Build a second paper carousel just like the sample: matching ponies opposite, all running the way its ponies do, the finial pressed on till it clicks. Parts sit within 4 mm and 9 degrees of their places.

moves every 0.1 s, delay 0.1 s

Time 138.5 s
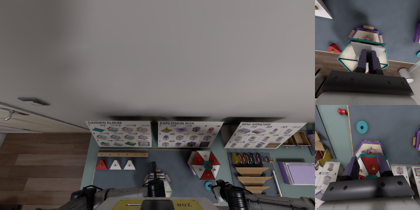C568 R588693203500600500403500474048e650594206 L503697209500600501600500499010e422652197 E500569

hold
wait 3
L500501499
L500503498
L500505498
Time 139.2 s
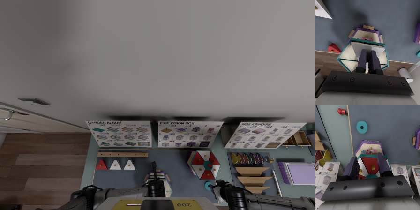C568 R588693203500600500403500474048e650594206 L503697209500600501600500499010e422652197 E500569

L500505500
L500505500
L500504500
L500503500
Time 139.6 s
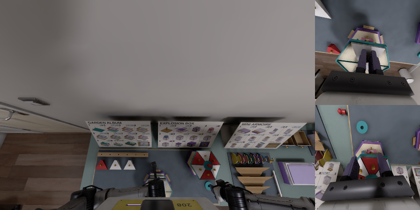C568 R588693203500600500403500474048e650594206 L503699208500600501600500499010e422652197 E500569

L500502500
hold
hold
L500501500500500500518
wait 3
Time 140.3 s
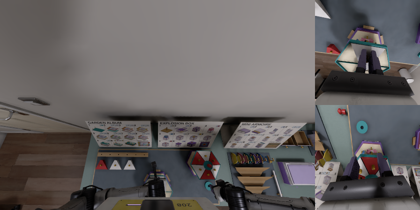C568 R588693203500600500403500474048e650594206 L503700208500600501600500499010e422652197 E500569

hold
L500500500
hold
hold
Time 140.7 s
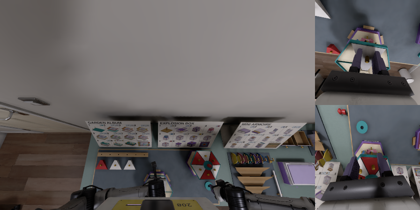C568 R588693203500600500403500474048e650594206 L503700208500600501600500499028e422652197 E500569

L500499500
L500496500
L499492500
L497484498
L491477493
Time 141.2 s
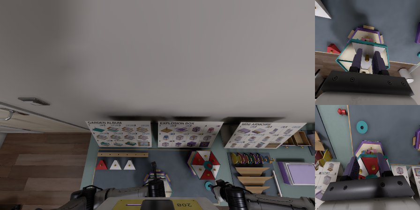C568 R588693203500600500403500474048e650594206 L503698208500600501600500499028e422652197 E500569

L475478483
L459484474500500500503
L449497468e449476480
L448510467
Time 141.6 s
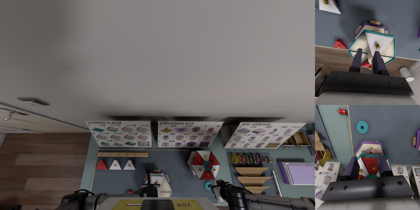C568 R588693203500600500403500474048e650594206 L493690202500600501600500499028e412648193 E500569

L450522467499500500500
L453530470
L457538473
L462544476
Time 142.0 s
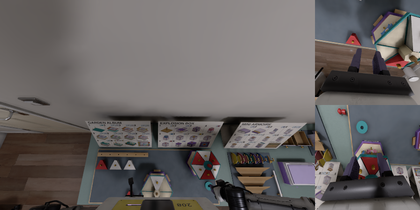C568 R588693203500600500403500474048e651594206 L472698188500600500600500499031e392636187 E500569

L470549481
L479550486
L489541493
L495529498
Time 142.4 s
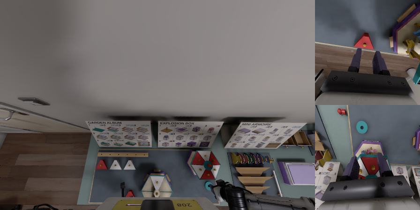C569 R588693203500600500403500474048e651594206 L458719179500600500600500499031e387632186 E500569

L498516500
L500507499
hold
hold
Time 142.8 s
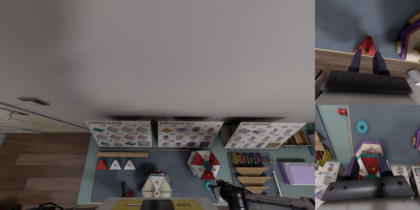C568 R588693203500600500403500474048e651594206 L457727179500600500600500499031e390635187 E500569

hold
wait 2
L500502494
L500505488
L500510487
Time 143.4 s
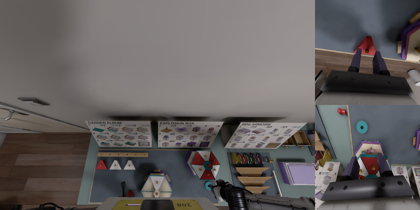C568 R588693203500600500403500474048e651594206 L457728178500600500600500499031e390635186 E500569

L500514492
L500513497
L500510499
L499507500
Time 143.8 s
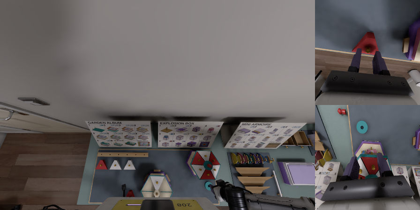C568 R588693203500600500403500474048e651594206 L457733174500600500600500499031e393636184 E500569

L500504500
hold
hold
L500500500500500500469
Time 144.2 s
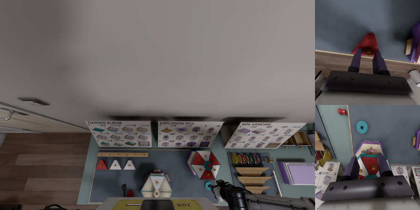C568 R588693203500600500403500474048e651594206 L457735174500600500600500499031e394637184 E500569

hold
hold
hold
hold
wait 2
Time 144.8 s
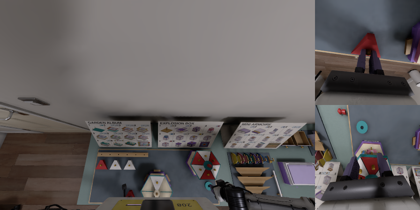C568 R588693203500600500403500474048e651594206 L457735174500600500600500499011e394637184 E500569

hold
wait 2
L500498500
L500495500
L499489500
